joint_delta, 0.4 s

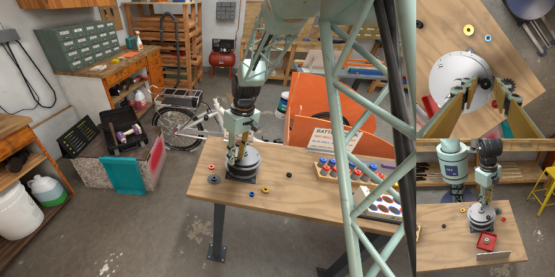R joints -27 36 104 0 40 155, 699 349 145, 0 0 -100, -79 61 1, 41. Torso joints 148. Base. Camera 61 241 732, 74 29 -60, 36 -93 0

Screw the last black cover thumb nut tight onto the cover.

R502464479500556379500 B500500500
